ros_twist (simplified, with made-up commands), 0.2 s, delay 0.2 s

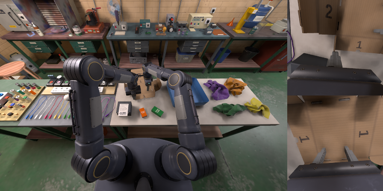R 633 -30 14, 0 0 -100, 98 19 0, 62. L 488 78 44, 0 0 -100, 19 -98 0, 0. Base. Head 0 54. Camera 44 0 690, 59 0 -81, 0 -100 0

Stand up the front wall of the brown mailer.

right_twist: {linear: {x: 0.000, y: 0.000, z: 0.000}, angular: {x: 0.00, y: 0.00, z: 0.00}}
right_gripper: {position: 0.063}
left_twist: {linear: {x: 0.082, y: 0.016, z: 0.039}, angular: {x: 0.00, y: 0.00, z: 0.00}}
left_gripper: {position: 0.000}
cmd_vel: {linear: {x: 0.000, y: 0.000}, angular: {z: 0.00}}
head: {pan: 0.00, tilt: 0.00}
